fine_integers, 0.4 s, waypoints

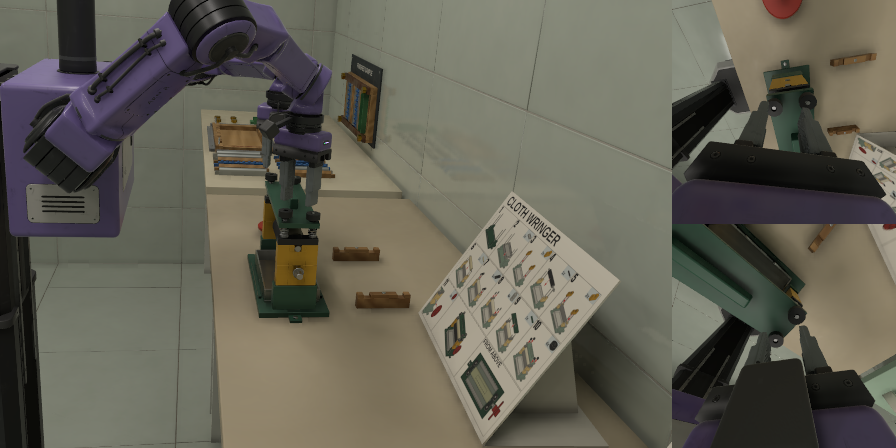R 437 -64 236, 0 0 -100, 76 -65 0, 43. L 429 185 235, 1 0 -100, 94 -33 1, 43. Base. Camera 235 -1285 605, 21 92 -32, 98 -19 8
43670,-6393,23567,28519,13072,-7,4315,42906,18470,23476,25648,18108,118,4272,0,0,0

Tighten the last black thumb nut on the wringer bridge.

42021,-6430,23081,19062,24958,-50,4314,41452,18474,22683,14391,27965,24,4272,-18,0,1
